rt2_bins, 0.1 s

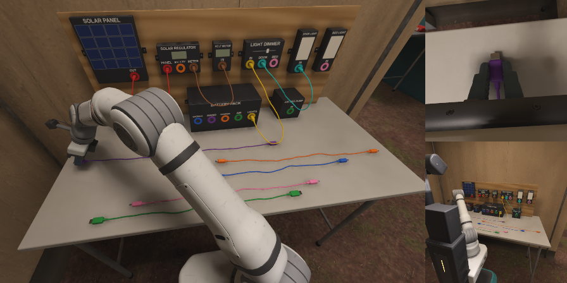R 512 571 25, 0 49 -87, 100 -1 0, 17. Base. Head -8 44. Camera 6 139 549, 71 -10 -70, -14 -99 0

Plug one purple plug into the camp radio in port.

0 120 137 136 125 128 117 255 128 128 128 128 128
